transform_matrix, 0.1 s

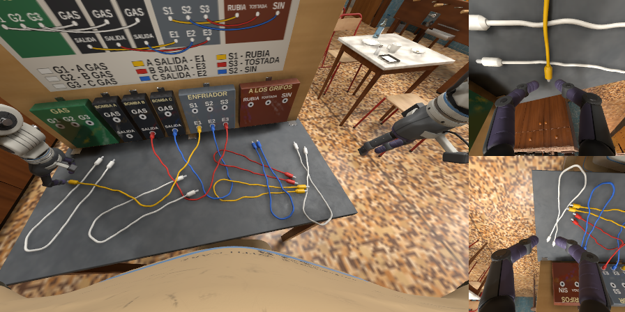R 344 -366 241, 20 3 -98, -17 99 0, 27, tips 0 -22 146, 0 22 146. L 369 620 56, 5 34 -94, -99 16 0, 26, tips 0 22 146, 0 -21 146. Base. Head 0 54. Camera 92 0 567, 58 0 -81, 0 -100 0
right matrix: -0.965 -0.168 0.203 0.344 -0.165 0.986 0.033 -0.366 -0.206 -0.002 -0.979 0.241; gripper: 0.027; thumb: 0.000 -0.022 0.146; index: 0.000 0.022 0.146
left matrix: -0.146 -0.988 0.053 0.369 -0.927 0.155 0.342 0.620 -0.346 0.001 -0.938 0.056; gripper: 0.026; thumb: 0.000 0.022 0.146; index: 0.000 -0.021 0.146
base: 0.000 0.000 0.000
head: -0.001 0.944

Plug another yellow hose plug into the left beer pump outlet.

right matrix: -0.965 -0.168 0.202 0.344 -0.165 0.986 0.033 -0.366 -0.205 -0.001 -0.979 0.241
left matrix: -0.139 -0.989 0.048 0.367 -0.931 0.147 0.334 0.623 -0.338 0.002 -0.941 0.032; thumb: 0.000 0.021 0.146
head: -0.002 0.942
